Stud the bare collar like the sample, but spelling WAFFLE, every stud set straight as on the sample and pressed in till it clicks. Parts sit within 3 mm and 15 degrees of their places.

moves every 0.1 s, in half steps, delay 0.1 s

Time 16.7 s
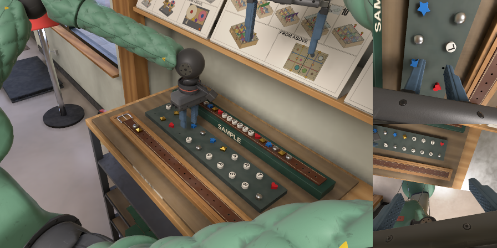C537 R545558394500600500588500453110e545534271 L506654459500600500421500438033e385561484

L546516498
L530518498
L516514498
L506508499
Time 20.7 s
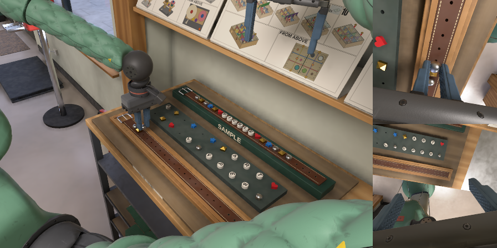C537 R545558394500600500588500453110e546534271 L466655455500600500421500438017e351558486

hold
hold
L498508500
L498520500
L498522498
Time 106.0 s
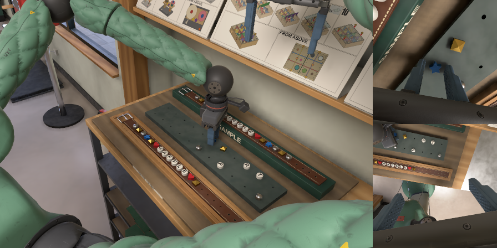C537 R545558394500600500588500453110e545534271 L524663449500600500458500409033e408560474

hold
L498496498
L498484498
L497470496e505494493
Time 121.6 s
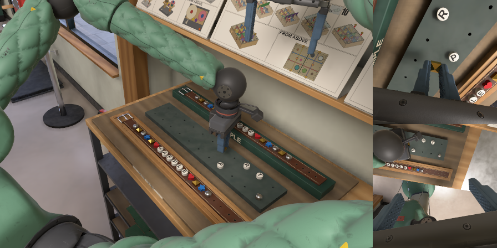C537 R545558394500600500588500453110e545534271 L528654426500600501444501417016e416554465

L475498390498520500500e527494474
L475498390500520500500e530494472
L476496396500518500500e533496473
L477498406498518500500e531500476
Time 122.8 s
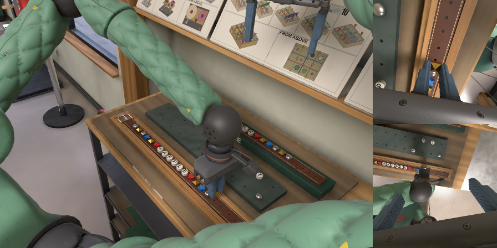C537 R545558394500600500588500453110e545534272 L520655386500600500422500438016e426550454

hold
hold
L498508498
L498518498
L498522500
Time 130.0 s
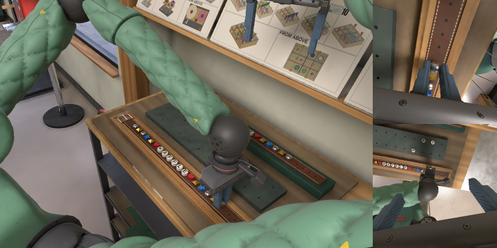C537 R545558394500600500588500453110e545534272 L524659381500600500421500438017e431551450

L498514498
L498512500
L496510501
L496512501
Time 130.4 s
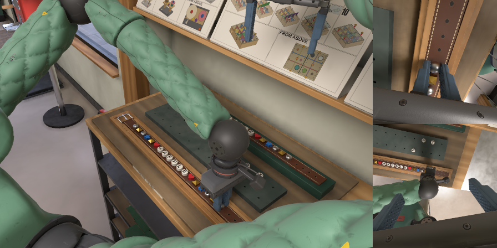C537 R545558394500600500588500453110e545533272 L524661381500600500421500438017e432552450

L496514501
L498514500
hold
hold
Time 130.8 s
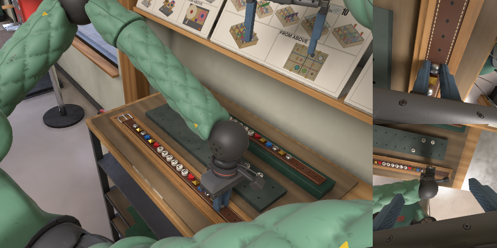C537 R545558394500600500588500453110e545533272 L524662381500600500421500438017e433553450

hold
L498504500
L498498500500500498516
L498496500
hold
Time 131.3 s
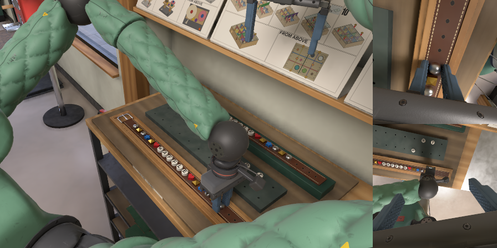C537 R545559394500600500588500453110e545534272 L524662381500600500421500438033e433553450

hold
L496492499
L496478499
L498458498
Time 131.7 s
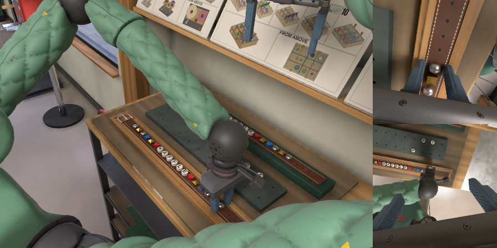C537 R545558394500600500588500453110e545533272 L524662381500600500421500438033e432553451

L498434498
L496420499500500500537e483480494
L496410501e481476493
L498410498e483480494
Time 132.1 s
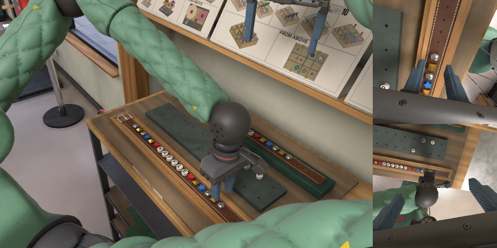C537 R545558394500600500588500453110e545533272 L524648381501600500421500438037e428548450

L498424498e489486495
L498438500
L498458500
L498474500
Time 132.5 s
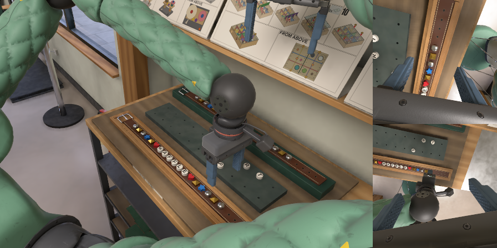C537 R545558394500600500588500453110e545533272 L524633381501600500421500438070e423543449

L498486498
hold
L496498499
hold
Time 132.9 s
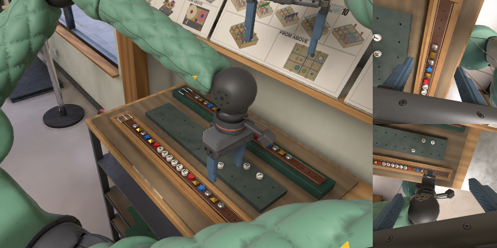C537 R545558394500600500588500453110e545533272 L524631381500600500421500438070e422542449

hold
hold
hold
hold
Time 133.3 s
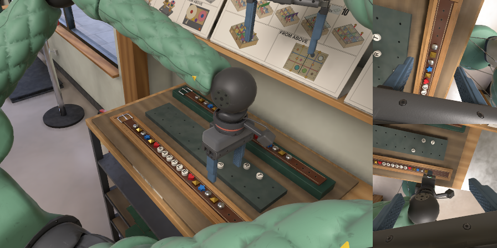C537 R545558394500600500588500453110e545533272 L524631381500600500421500438070e422542449

hold
hold
hold
hold
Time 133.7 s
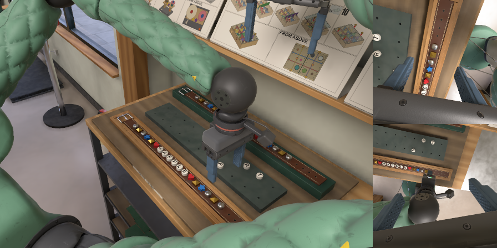C537 R545558394500600500588500453110e545533272 L524631381500600500421500438070e422542449

done
